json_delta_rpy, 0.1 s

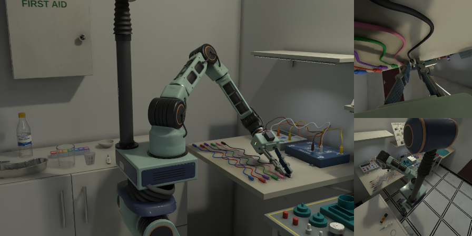R 483 -112 21, 0 -85 -53, 100 0 0, 21. Base. Camera -482 -1178 555, 41 88 -23, 91 -42 0

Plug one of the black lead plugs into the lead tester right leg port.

{"arm": {"rotation": {"roll": 0.2, "pitch": -0.1, "yaw": 0.0}, "grip": 0.08}}
